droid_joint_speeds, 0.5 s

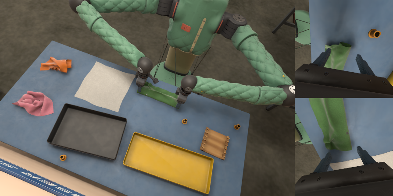R joints 109 50 -111 126 -84 78 -15, 612 -177 72, -1 0 -100, 100 -2 -1, 80. L joints 97 41 -96 122 92 -86 -9, 623 80 72, 0 1 -100, 100 -2 0, 80. Torso joints 547. Base. Camera 1199 -25 1089, -45 -8 -89, -35 93 9

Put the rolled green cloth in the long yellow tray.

[-0.03, -0.02, -0.04, 0.00, -0.05, -0.04, 0.02, 0.27, -0.04, 0.00, -0.02, 0.00, -0.05, 0.03, 0.00, 0.28, 0.004, 0.000, 0.000, 0.000]
